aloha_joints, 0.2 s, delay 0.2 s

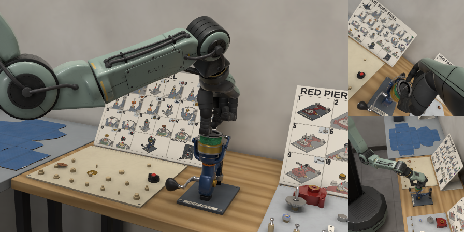R joints -5 27 84 26 -82 -41, 702 157 177, 2 2 -100, 65 76 3, 15, tips 23 32 129, 23 80 131, 8 52 88, -13 48 78. Torso joints 730. Base. Camera 360 -660 440, 28 93 -25, 96 -28 5
[-0.085, 0.479, 1.459, 0.456, -1.432, -0.722, 0.13, 0.023, 0.032, 0.129, 0.023, 0.080, 0.131, 0.008, 0.052, 0.088, -0.013, 0.048, 0.078, 0.730, 0.000, 0.000, 0.000]

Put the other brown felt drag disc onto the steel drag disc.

[-0.126, 0.464, 1.565, 0.475, -1.552, -0.703, 0.13, 0.023, 0.032, 0.129, 0.023, 0.080, 0.130, 0.008, 0.052, 0.089, -0.013, 0.048, 0.080, 0.730, 0.000, 0.000, 0.000]
